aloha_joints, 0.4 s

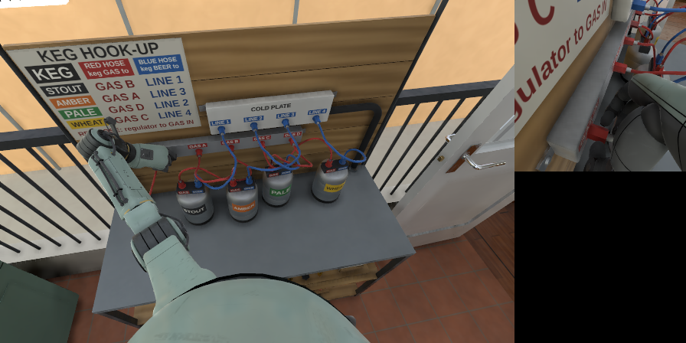R joints -36 45 60 -36 -99 124, 736 305 264, 43 19 -88, 8 -98 -17, 14, tips 22 33 129, 23 80 131, 8 52 89, -13 48 79. Torso joints 692. Base. Camera 106 -6 946, 63 -5 -78, -9 -100 0
[-0.624, 0.784, 1.054, -0.632, -1.724, 2.165, 0.12, 0.022, 0.033, 0.129, 0.023, 0.080, 0.131, 0.008, 0.052, 0.089, -0.013, 0.048, 0.079, 0.692, 0.000, 0.000, 0.000]

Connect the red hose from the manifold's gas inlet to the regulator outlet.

[-0.648, 0.701, 1.317, -0.690, -1.817, 2.101, 0.12, 0.022, 0.033, 0.129, 0.023, 0.080, 0.131, 0.008, 0.052, 0.090, -0.013, 0.048, 0.079, 0.692, 0.000, 0.000, 0.000]
